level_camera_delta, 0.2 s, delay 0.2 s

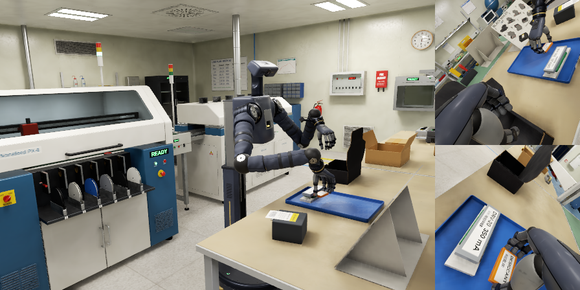R 471 517 1433, -1 100 -1, 75 1 66, 60, tips 15 6 124, 21 81 125, 3 81 125, -13 81 122, -28 77 109. L 606 379 1802, 4 99 -13, -28 13 95, 30, tips 15 -24 124, 21 -69 125, 4 -70 125, -12 -69 122, -28 -72 109. Base. Camera 1428, -1 19 98, 100 3 0

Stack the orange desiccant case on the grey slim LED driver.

R501483500500500500485t501518499i500488498m500494499r500498500l500500500 L500500500500500500499t500500500i500500500r500500499l500500500
